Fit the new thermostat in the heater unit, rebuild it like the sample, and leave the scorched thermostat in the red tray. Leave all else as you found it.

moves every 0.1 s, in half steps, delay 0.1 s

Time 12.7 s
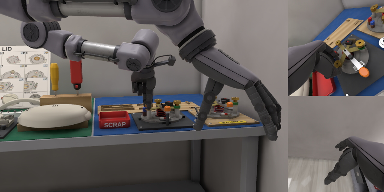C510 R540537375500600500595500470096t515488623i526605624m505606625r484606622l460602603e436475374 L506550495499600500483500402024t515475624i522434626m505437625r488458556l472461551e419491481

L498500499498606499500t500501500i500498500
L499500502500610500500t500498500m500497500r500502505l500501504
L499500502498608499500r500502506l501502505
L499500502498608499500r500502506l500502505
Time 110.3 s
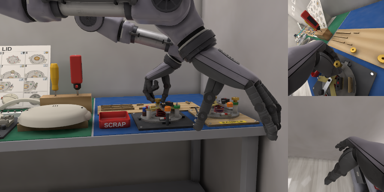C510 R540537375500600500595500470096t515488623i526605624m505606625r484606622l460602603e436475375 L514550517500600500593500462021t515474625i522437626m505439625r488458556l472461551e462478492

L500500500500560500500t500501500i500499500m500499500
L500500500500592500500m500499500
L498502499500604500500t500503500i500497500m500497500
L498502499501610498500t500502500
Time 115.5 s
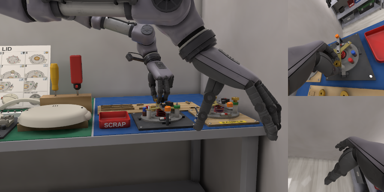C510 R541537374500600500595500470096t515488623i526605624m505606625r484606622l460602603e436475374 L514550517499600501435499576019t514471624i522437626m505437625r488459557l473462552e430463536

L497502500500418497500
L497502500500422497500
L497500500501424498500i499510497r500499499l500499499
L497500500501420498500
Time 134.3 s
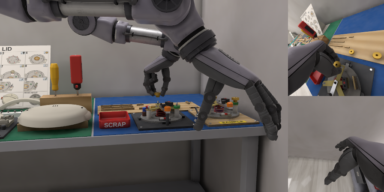C510 R541537375500600500595500470096t515488623i526605624m505606625r484606622l460602603e436475374 L514543518500600500577500436019t514472624i522439625m505438625r488457556l472460550e454481494

L512480534500594500500
L522488554502600501500
L527498570501600498500
L533508580501598498500
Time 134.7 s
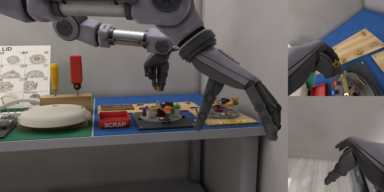C510 R541537374500600500595500470096t515488623i526605624m505606625r484606622l460602603e436475374 L518540528500600500514500401019t515472624i522438625m505438625r488457556l472460550e440483504

L530522577500592500500
L522554554498566499500
L511580526500532497500
L504582508500512497500
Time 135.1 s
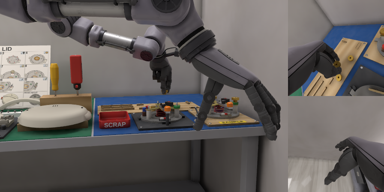C510 R540537375500600500595500470096t515488623i526605624m505606625r484606622l460602603e436475375 L523551540499600500466500406019t515472624i522438625m505438625r488457556l472460550e435481512

L502564501
L502544501
L498528499
L500512500
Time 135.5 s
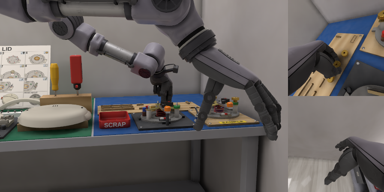C510 R541537375500600500595500470096t515488623i526605624m505606625r484606622l460602603e436475375 L523561540500600500465500406019t515472624i522438625m505438625r488457556l472460550e438482507

L500504500500500500500
hold
hold
hold
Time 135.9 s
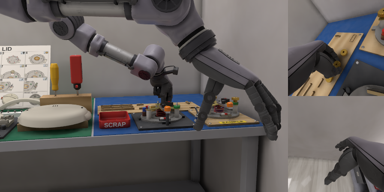C510 R541537375500600500595500470096t515488623i526605624m505606625r484606622l460602603e436475375 L523561540500600500465500406019t515472624i522438625m505438625r488457556l472460550e439482506

hold
hold
L499502502
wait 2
Lt501492499i500505499m500504499
Lt500497500i500502500m500501500
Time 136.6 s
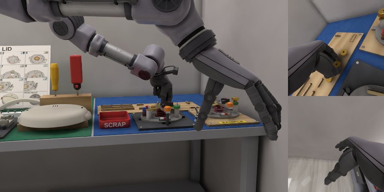C510 R541537375500600500595500470096t515488623i526605624m505606625r484606622l460602603e436475375 L523561540500600500465500406020t515473624i522438625m505438625r488457556l472460550e439482506

Lt500501500i500499500m500499500
hold
Li500499500m500499500
Lt500501500i500499500m500499500
Lt500503500i500497500m500497500
Lm500497500
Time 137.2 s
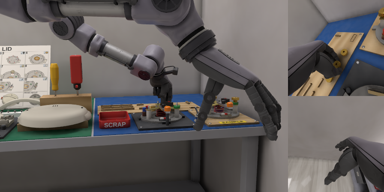C510 R541537375500600500595500470096t515488623i526605624m505606625r484606622l460602603e436475375 L523562540500600500465500406023t515475624i522436625m505436625r488457556l472460550e439482506

Li500496500m500496500r500501502l500501502
Li500496500m500496500r500501505l501502505
Lt500499500r500502506l501503506
Lr500502506l500502505
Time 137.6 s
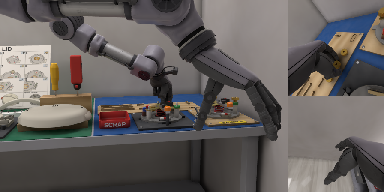C510 R541537375500600500595500470096t515488623i526605624m505606625r484606622l460602603e436475375 L523562540500600500465500406030t515477624i522432625m505431625r488459559l473461554e439482506

L500496500r500501505l500500504
L500478500
L500458500r500500502l500500502
L500434500
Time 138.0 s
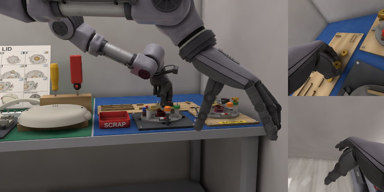C510 R541537375500600500595500470096t515488623i526605624m505606625r484606622l460602603e436475375 L523558540500600500465500406030t515476624i522431625m505430625r489460565l473462559e437482509

L502420491
L505426466
L510442437
L512468414
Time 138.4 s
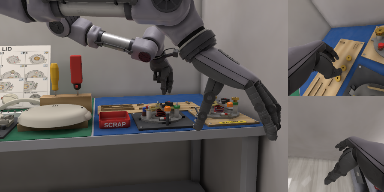C510 R541537375500600500595500470096t515488623i526605624m505606625r484606622l460602603e436475375 L524543535500600500465500406030t515476624i522431625m505430625r489460566l473463560e433481512

L516490402
L517500398
L517500398
L515502404
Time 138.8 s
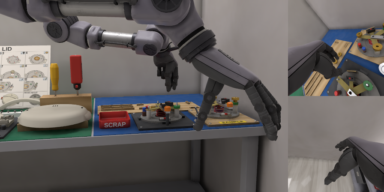C510 R541537375500600500595500470096t515488623i526605624m505606625r484606622l460602603e436475375 L527540514500600500465500406030t515476624i522431625m505430625r489460566l473463560e437487495

L513506412
L508520443
L504534475
L500526493
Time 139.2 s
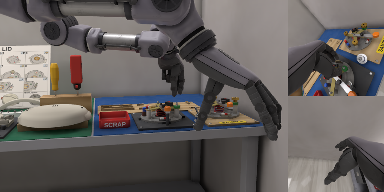C510 R541537374500600500595500470096t515488623i526605624m505606625r484606622l460602603e436475375 L529543499500600500465500406030t515476624i522431625m505430625r489460566l473463560e439488482

hold
hold
hold
L500518503i500501500m500501500
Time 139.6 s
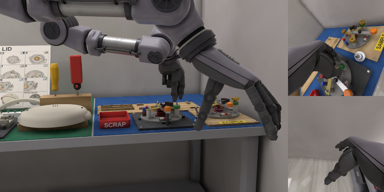C510 R541537375500600500595500470096t515488623i526605624m505606625r484606622l460602603e436475375 L529545498500600500465500406030t515476624i522431625m505430625r489460566l473463560e439489482

L502532501i500500501m500500501
L500534500t501494499i500503499m500502499r500500499l500500499
L501526498t500498500i500502500m500502500r500500501l500499500
L500514500t500497500i500503500r500499500l500500499
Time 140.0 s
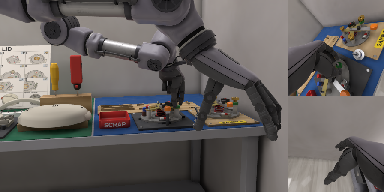C510 R541537375500600500595500470096t515488623i526605624m505606625r484606622l460602603e436475375 L530552498500600500465500406025t515473623i522433625m505432625r489460566l473462559e440488481

Lt500493498i500505499m500504499r500499498l500500498
Lt500502501i500499500m500499500r500500499l500500501
Lt500503501m500499500r500501501l500500501
Lt500505501i500500501m500500501
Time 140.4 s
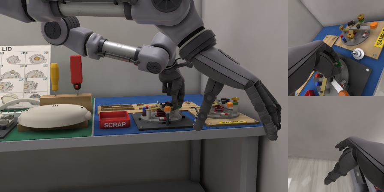C510 R541537375500600500595500470096t515488623i526605624m505606625r484606622l460602603e436475375 L530552498500600500465500406025t515473624i522433625m505433625r489460565l473462559e440488481

Lt500502500i500504500m500504500r500500501
Li500505500m500504500
Li499505500m500504500
Li500505500m500504500
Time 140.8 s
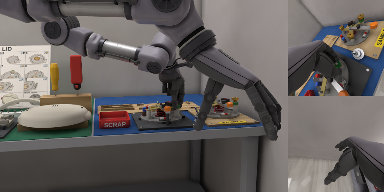C510 R541537375500600500595500470096t515488623i526605624m505606625r484606622l460602603e436475375 L530552498500600500465500406022t515475624i522438625m505437625r489460566l473462559e440488481

Li499505500m500504500
Li500501499m500504500
Li500500499m500504500
Lm500504500
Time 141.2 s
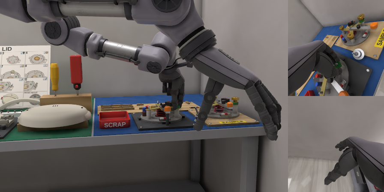C510 R541537375500600500595500470096t515488623i526605624m505606625r484606622l460602603e436475375 L530552499500600500465500406019t515475624i522439625m505441625r489460566l473462559e440488481

Lt500498500i500502500m500500499
Lt500493499i500504499m500502499r500500499l500500499
Lt501489498i500506499m500504498r500500497l500500497
Lt501492498m500504498
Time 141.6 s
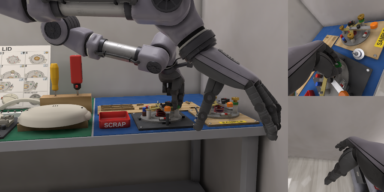C510 R541537375500600500595500470096t515488623i526605624m505606625r484606622l460602603e436475375 L530552498500600500465500406016t515472624i522440625m505442625r489460565l473462558e440488481

Lt501492498i499507498m500505498r500500497l500500498
Lt501492498r500500497l500500498
L500490500r500500497l500500498
L500478500t501491498r500500497l500500498
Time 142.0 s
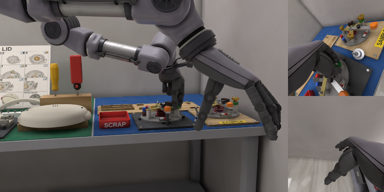C510 R541537375500600500595500470096t515488623i526605624m505606625r484606622l460602603e436475375 L530551499500600500465500406015t515471624i522440625m505443625r489460561l473462555e440488481

L501464498r500499497l500499498
L498456503500498500500l500499498
L484458525500492500500r500499498l500499498
L467464550500484500500t501490498r500499498l500499498
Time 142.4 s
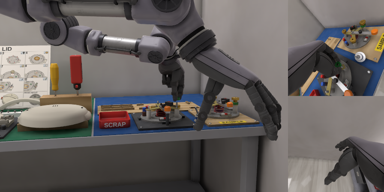C510 R541537374500600500595500470096t515488623i526605624m505606625r484606622l460602603e436475374 L528543500500600500467500406015t515472624i522441625m505443625r488459558l473461553e438488484

L455480574500476500500
L447494585500472500500
L442500591500470500500r500499499l500499499
L443500590500470500500
